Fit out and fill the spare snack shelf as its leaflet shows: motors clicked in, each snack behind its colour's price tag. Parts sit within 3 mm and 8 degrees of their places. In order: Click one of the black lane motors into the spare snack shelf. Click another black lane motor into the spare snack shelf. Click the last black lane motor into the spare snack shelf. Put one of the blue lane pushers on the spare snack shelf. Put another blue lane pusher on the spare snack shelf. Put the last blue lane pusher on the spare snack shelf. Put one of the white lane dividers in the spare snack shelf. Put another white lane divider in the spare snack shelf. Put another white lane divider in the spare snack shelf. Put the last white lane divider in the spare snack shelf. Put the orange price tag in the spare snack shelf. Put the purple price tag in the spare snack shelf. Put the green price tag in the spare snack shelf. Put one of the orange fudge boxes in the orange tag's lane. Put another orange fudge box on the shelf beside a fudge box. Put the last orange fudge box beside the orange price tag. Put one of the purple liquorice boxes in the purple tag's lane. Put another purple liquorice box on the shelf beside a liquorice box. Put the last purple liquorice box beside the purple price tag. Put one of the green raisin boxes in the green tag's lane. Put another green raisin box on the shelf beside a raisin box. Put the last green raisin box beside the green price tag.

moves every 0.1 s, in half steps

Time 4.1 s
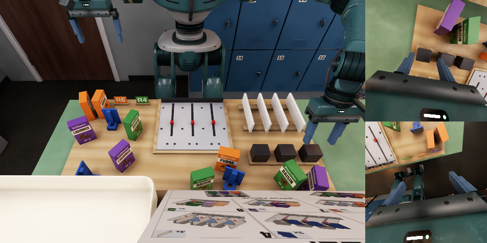C549 R439584408500600500400500500110e386519460 L597622335500597474400500501058e625559419

L506552494
L504556495
L503552498
L500542500
L500524500
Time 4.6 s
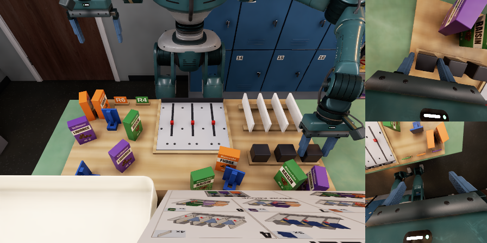C549 R439584408500600500400500500110e386519460 L598635334500597474400500501058e623564417

L500508500
hold
hold
L500500500500498500479
hold
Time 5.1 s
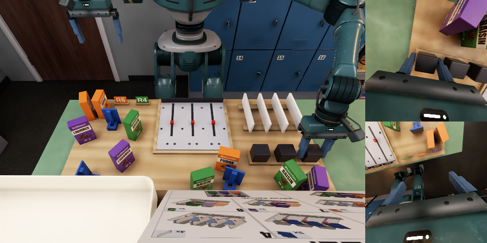C549 R439584408500600500400500500110e386519460 L598636334500597474400500500048e623565417

hold
hold
L500496500
L498478501
L493454500
L478426502
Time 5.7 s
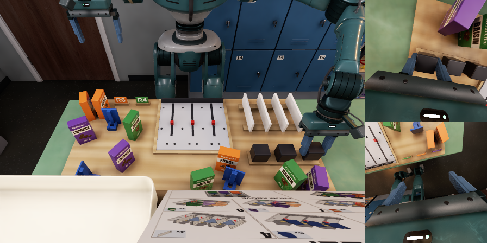C549 R439584408500600500400500500110e386519460 L598632334500597474400500500046e623563418

L458412508e503460501
L427436515e493464488
L400470521
L385492523
L382496522
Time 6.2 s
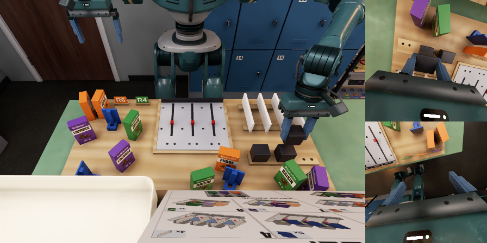C549 R439584408500600500400500500110e386519460 L577618339500597474400500500046e620556414

L385500523
L386502525
L383508524
L385518523
L389530523
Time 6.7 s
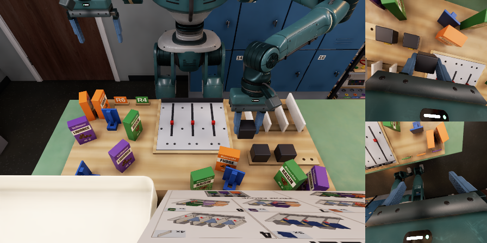C549 R439584408500600500400500500110e386519460 L545620345500597474400500500046e605557403

L402538521
L428542517
L459542509
L483526503
L496510500
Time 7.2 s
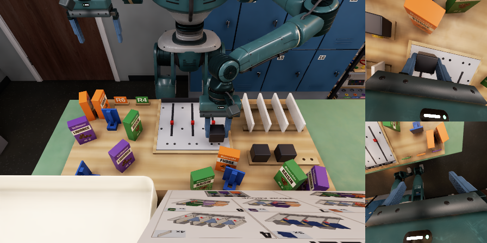C549 R439584408500600500400500500110e386519460 L529631349500597474400500500046e593563398

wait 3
L500500500
hold
L503506501
L503514501
L503518501
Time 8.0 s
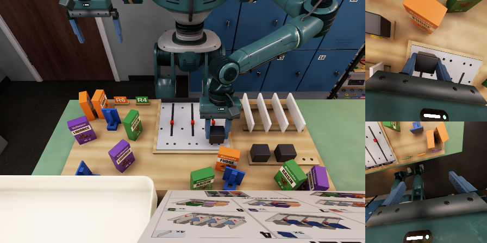C549 R439584408500600500400500500110e386519460 L529632348500597474400500500046e593564398

L501516502
L500516500
L500516500
L500518500
L501522502
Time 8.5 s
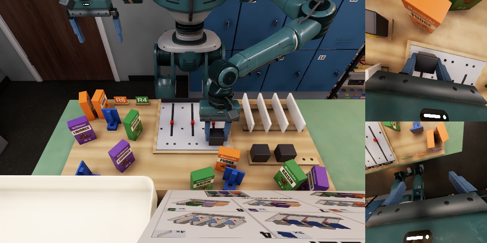C549 R439584408500600500400500500110e386519460 L529635348500596473400500500046e593565398

L501522502
L501518502
L500504500
L500496500
L500494500
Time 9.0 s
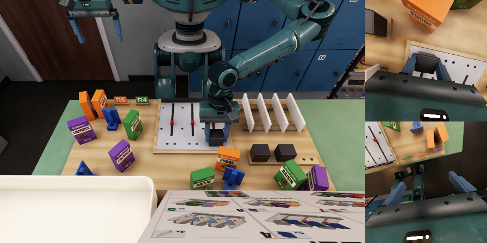C549 R439584408500600500400500500110e386519460 L529636348500596474400500500046e593566398

hold
hold
L500498500
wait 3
L501498502500500500512
hold
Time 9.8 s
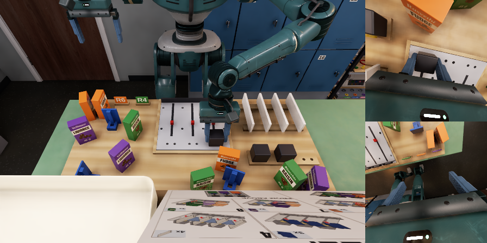C549 R439584408500600500400500500110e386519460 L529636348500597474400500500046e593566398

L501496502
hold
hold
hold
L500494500
L500476500
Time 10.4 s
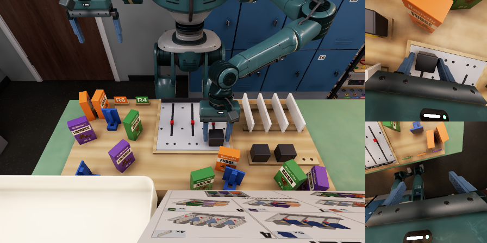C549 R439584408500600500400500500110e386519460 L529635349500597474400500500058e593565398

L502448499
L502420499
L518416495503500501500
L559450484509500499500
L596484473516500499500
